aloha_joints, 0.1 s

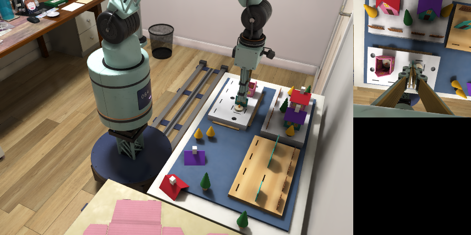R joints 1 28 127 0 25 -2, 611 -14 888, 0 0 -100, 1 -100 0, 1. Torso joints 51. Camera 808 -1013 1629, -33 68 -66, 90 44 0
[0.022, 0.483, 2.221, -0.004, 0.437, -0.030, 0.00, 0.051]

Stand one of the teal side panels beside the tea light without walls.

[0.022, 0.491, 2.226, -0.004, 0.423, -0.030, 0.00, 0.051]
